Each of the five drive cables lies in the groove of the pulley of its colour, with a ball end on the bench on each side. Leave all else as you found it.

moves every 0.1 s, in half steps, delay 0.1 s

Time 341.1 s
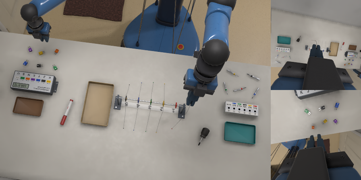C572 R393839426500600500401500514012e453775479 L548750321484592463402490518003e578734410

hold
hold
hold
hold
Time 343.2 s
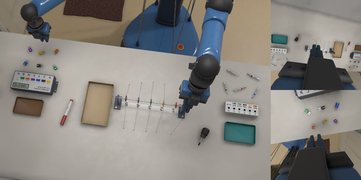C572 R393839426500600500401500514012e453775479 L548777321484593466402490518003e580747414

L503532522504500499500
L504528528506500499500
L504528534506500499500
L508524543506500499500
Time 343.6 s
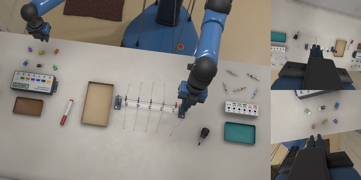C572 R393839426500600500401500514012e453775479 L549785325485594469402490518003e580753417

L509524553506500499500
L507520556506500499500
L507518554506500499500
L506516548
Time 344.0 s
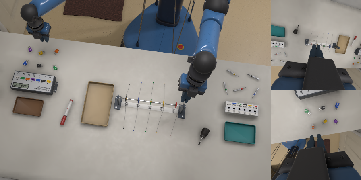C572 R393839426500600500401500514012e453775479 L550790336485595473402490517003e582763423

L506514544504500499500
L505510540
L505508536502500500500
L503506522
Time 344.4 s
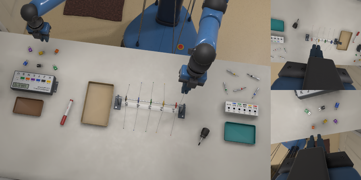C572 R393839426500600500401500514012e453775479 L552793346486596475402490517003e583771429

L501502508502500500500
hold
hold
hold
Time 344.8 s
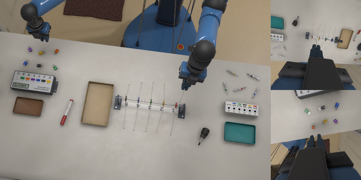C572 R393839426500600500401500514012e453775479 L552794349486596476402490517003e583773431

hold
hold
hold
hold
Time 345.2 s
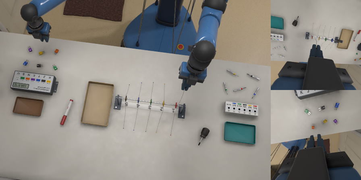C572 R393839426500600500401500514012e453775479 L552794349486596476402490516003e583773431

hold
L501502506
L501506510
L500508512
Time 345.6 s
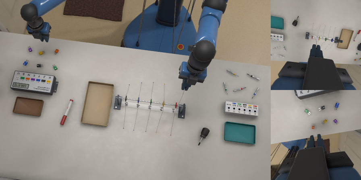C572 R393839426500600500401500514012e453775479 L552794349486596476402489516003e583773431

L500506512
L501502508
hold
hold
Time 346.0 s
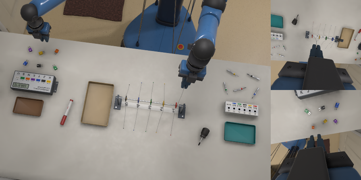C572 R393839426500600500401500514012e453775479 L552796351486596476402490517003e584775433

L501502504
L501504508
L502504512
L502506514498500500500
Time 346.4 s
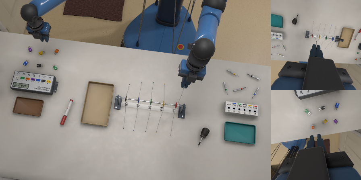C572 R393839426500600500401500514012e453775479 L552796352486596476402490517003e584776434

L502510518
L505510520498500500500
L505514526498500500500
L504518530496500501500
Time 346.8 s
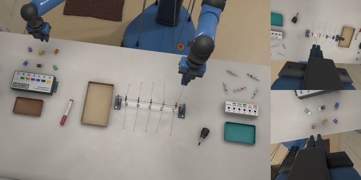C572 R393839426500600500401500514012e453775479 L553798356486596475402490517003e585779437

L504524534496500501500
L505528536
L505532540498500500500
L507538541496500501500
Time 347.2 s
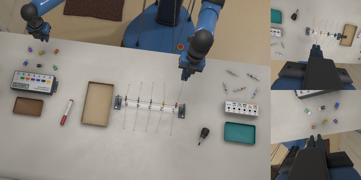C572 R393839426500600500401500514012e453775479 L554803363485595473402490517003e587785445

L508544543
L506552546
L506562550
L507570554502500498500
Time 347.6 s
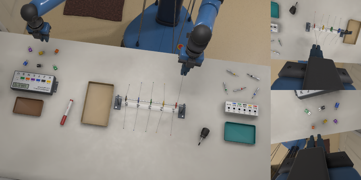C572 R393839426500600500401500514012e453775479 L555813373485594471402490517003e590792457

L506576550503500496500
L508580543503498496500
L506582531505498495500
L503582522507500495500
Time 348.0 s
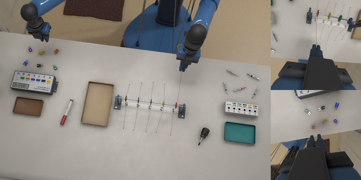C572 R393839426500600500401500514012e453775479 L557830383488595473402492516003e594797470

L502582514509500495500
L501584510509498493500
L500584500509498493500
L498580488509498493500
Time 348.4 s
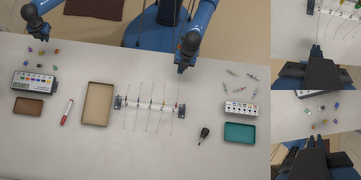C572 R393839426500600500401500514012e453775479 L557849387492597479401496515003e595798472

L497576480509500495500
L497572478509500495500
L497562476510500497500
L497550476508500497500
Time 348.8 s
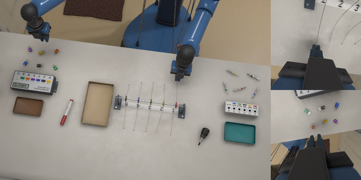C572 R393839426500600500401500514012e453775479 L556867383498599487401499514003e591795463

L498534482506500499500
L499520490504500499510
L499508496
hold
